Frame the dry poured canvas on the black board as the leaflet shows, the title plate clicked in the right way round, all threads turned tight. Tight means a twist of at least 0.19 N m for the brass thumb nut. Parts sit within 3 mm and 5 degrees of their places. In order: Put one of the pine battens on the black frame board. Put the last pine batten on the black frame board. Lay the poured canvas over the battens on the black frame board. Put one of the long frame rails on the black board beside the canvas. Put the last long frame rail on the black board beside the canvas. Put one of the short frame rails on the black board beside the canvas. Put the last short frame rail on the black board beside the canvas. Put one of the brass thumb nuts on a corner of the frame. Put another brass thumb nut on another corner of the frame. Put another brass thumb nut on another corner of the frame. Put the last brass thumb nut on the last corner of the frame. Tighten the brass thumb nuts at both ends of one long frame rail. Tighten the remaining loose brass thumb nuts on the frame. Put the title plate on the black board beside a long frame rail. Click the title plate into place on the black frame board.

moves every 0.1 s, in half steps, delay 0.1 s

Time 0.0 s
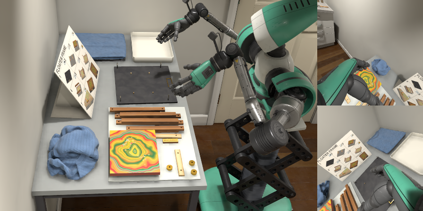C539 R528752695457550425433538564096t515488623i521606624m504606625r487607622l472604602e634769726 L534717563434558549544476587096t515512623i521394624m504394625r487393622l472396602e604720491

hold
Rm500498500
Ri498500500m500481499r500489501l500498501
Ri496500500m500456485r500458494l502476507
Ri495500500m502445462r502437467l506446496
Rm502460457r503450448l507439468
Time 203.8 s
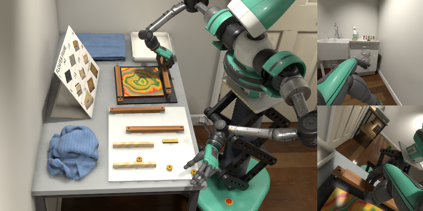C539 R529802709504600498600497507019t514529624i524562626m506563625r490543556l478542551e561727755 L550785504434568466483531594096t515512623i524394624m506394626r490460567l479461559e653735519

hold
hold
R498504498500498498500m500490496
R498510498
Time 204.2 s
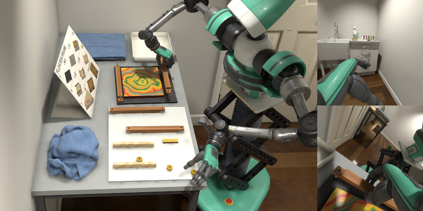C539 R529802709504600498600496507019t514529624i524562626m506563625r490543556l478542551e561727755 L550785504434568466483531594096t515512623i524394624m506394626r490460567l479461559e653735519

R498512498500498498500
R498510498
R500506498500498500500
hold
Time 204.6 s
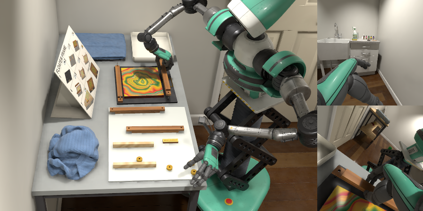C539 R528804709505600498600495508019t514529624i524562626m506563625r490543556l478542551e559728754 L550785504434568466483531594096t515512623i524394624m506394626r490460567l479461559e653735519

hold
hold
R500500500
R500502502498500500500
R500502502496498501500
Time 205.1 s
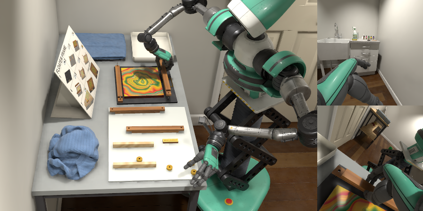C539 R528805709505600498599495509019t514529624i524562626m506563625r490543556l478542551e559729754 L550785504434568466483531594096t515512623i524394624m506394626r490460567l479461559e653735519

R500502502
R500504500
R500506500
R502506500500500498500
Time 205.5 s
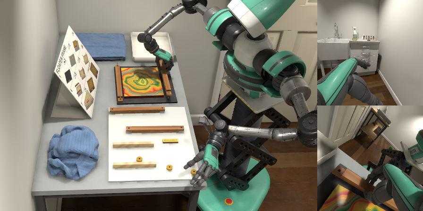C539 R528806709505600497599496510019t514529624i524562626m506563625r490543556l478542551e559729754 L550785504434568466483531594096t515512623i524394624m506394626r490460567l479461559e653735519

R502506500
R500508500500500498500
R500508500
R500508500
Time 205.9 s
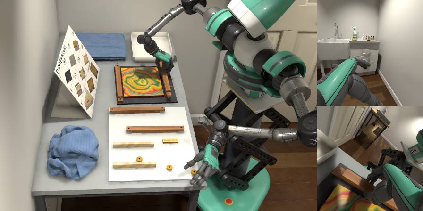C539 R528807709506600497599494510019t514529624i524562626m506563625r490543556l478542551e558729754 L550785504434568466483531594096t515512623i524394624m506394626r490460567l479461559e653735519

R500508500
R502508500
R502508500
R500508500
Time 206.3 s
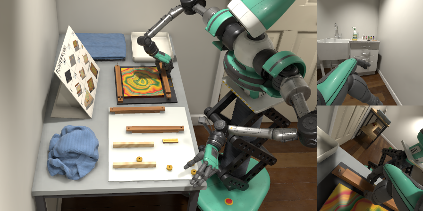C539 R528810709506600497599494510019t514528624i524562626m506563625r490543556l478542551e557730753 L550785504434568466483531594096t515512623i524394624m506394626r490460567l479461559e653735519

R500508500
R500508500
R500508500
hold
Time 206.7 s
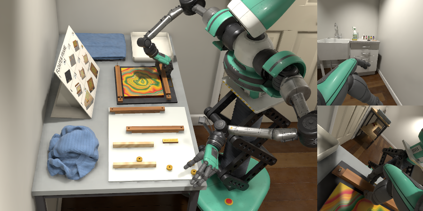C539 R528811709506600497599494510019t514529624i524562626m506563625r490543556l478542551e557730753 L550785504434568466483531594096t515512623i524394624m506394626r490460567l479461559e653735519

R500500500
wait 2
R500500500t501510498i500495499m500495498
Rt501500500i500499500m500499500
Rt500499500i500501500m500501500
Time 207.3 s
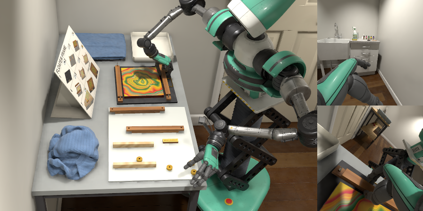C539 R528812709506600497599494510020t514528624i524562626m506563626r490543556l478542551e557731753 L550785504434568466483531594096t515512623i524394624m506394626r490460567l479461559e653735519

Rt500498500i499501500m500501500
Rt500498500i499502500m500502500
Rt500497500i500503500m500503500
Rt500492500i500508499m500507499r500500503l500499503
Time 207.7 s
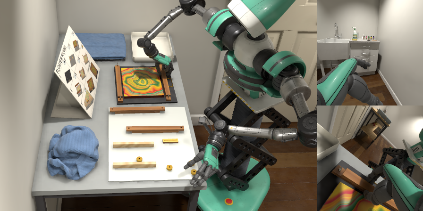C539 R528812709506600497599494510023t515527624i523565626m506565626r490543556l478542551e557731753 L550785504434568466483531594096t515512623i524394624m506394626r490460567l479461559e653735519

Rt500491500r500499504
Rt500490500i500504499r500498507l501498506
Rt500490501i500501500m500501500l500499503
R498500500t500490501r500501503l500500503
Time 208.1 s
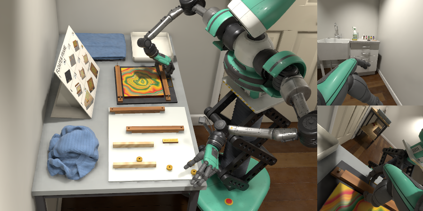C539 R529812709506600497599494510032t515525623i523571625m506572625r490541562l478540556e557731753 L550785504434567466483531594096t515512623i524394624m506394626r490460567l479461559e653735519

Rt501489501r500500502l500500502
Rr500500502
Rt501495501r500499502
Rl501500501
